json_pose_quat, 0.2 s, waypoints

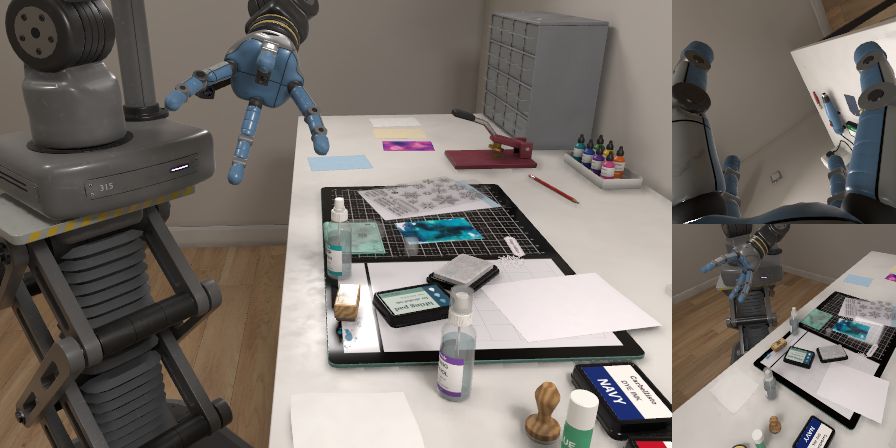R 436 -16 274, 55 -72 -42, 66 68 -31, 126, tips 0 -73 123, 72 0 123, 0 72 123, -72 0 123. Camera 889 -381 408, -63 67 -38, 73 68 -1
{"arm": {"position": [0.436, -0.016, 0.274], "rotation": [0.433, 0.235, 0.809, -0.320], "gripper": 0.126, "thumb": [0.000, -0.073, 0.123], "index": [0.072, 0.000, 0.123], "middle": [0.000, 0.072, 0.123], "ring": [-0.072, 0.000, 0.123]}}

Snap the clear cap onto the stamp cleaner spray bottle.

{"arm": {"thumb": [0.000, -0.072, 0.123], "index": [0.071, 0.000, 0.123], "middle": [0.000, 0.071, 0.123], "ring": [-0.071, 0.000, 0.123]}}
